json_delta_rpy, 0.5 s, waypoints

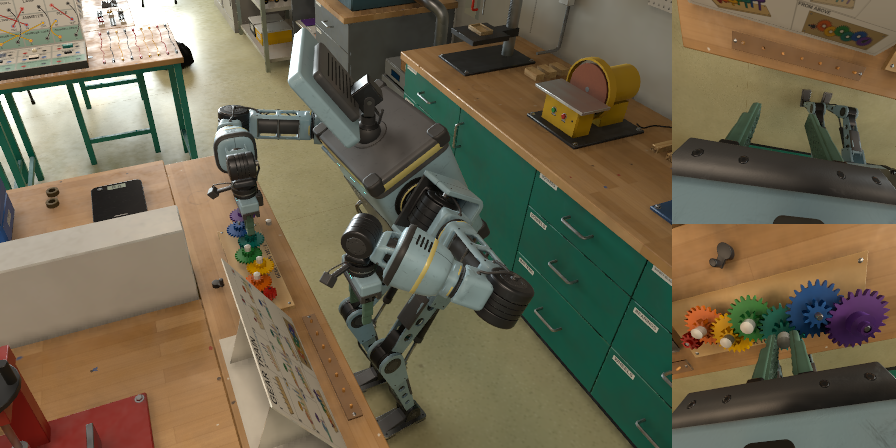R 443 -91 120, 0 0 -100, -9 -100 0, 16. L 343 387 195, 0 0 -100, -9 -100 0, 60. Base. Camera 777 1168 1131, -34 -71 -62, -90 44 -1

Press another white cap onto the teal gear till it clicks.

{"right": {"position": {"x": 0.3, "y": 0.1, "z": -11.3}, "rotation": {"roll": 0.4, "pitch": -0.6, "yaw": 0.0}, "grip": 0.07}, "left": {"position": {"x": 0.0, "y": 0.0, "z": -0.1}, "rotation": {"roll": 0.2, "pitch": -0.3, "yaw": 0.3}}, "base": {"forward": 0.0, "left": 0.1, "turn_left": 0.0}}
